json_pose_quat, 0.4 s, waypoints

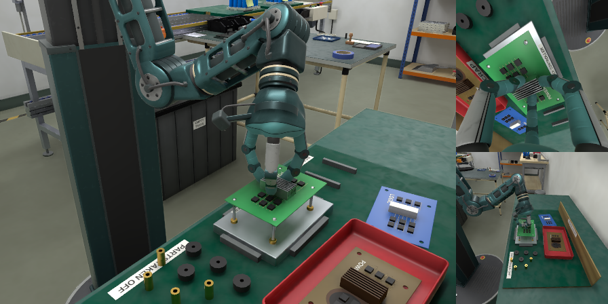R 422 121 95, 0 0 -100, -72 69 0, 27, tips 0 -22 152, 18 11 152, -19 11 153. Base. Camera 842 -242 428, -75 49 -46, 54 84 0
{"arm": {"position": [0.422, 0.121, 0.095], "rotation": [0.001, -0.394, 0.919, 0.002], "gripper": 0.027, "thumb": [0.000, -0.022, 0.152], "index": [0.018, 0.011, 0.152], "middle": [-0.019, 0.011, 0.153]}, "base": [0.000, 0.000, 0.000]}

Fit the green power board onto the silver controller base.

{"arm": {"position": [0.422, 0.121, 0.091], "gripper": 0.012, "thumb": [0.000, -0.006, 0.145], "index": [0.002, 0.001, 0.143], "middle": [0.000, -0.004, 0.141]}}
